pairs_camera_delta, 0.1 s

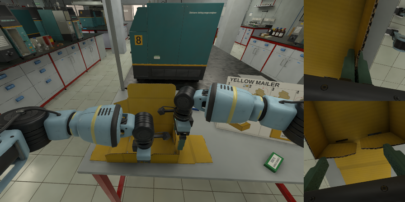R 119 164 535, -1 84 54, 2 -54 84, 100. L -28 248 508, 0 80 60, -1 60 -80, 2. Base. Camera 1393, 0 -80 -60

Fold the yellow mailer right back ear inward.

R: position x=+1 y=+16 z=+5 rotation rx=-0.5 ry=+0.0 rz=+0.0 grip=-16 | L: position x=-1 y=+6 z=+7 rotation rx=+0.0 ry=-0.6 rz=-0.4 grip=-2 | base forward=+0 left=+0 turn_left=+0.0
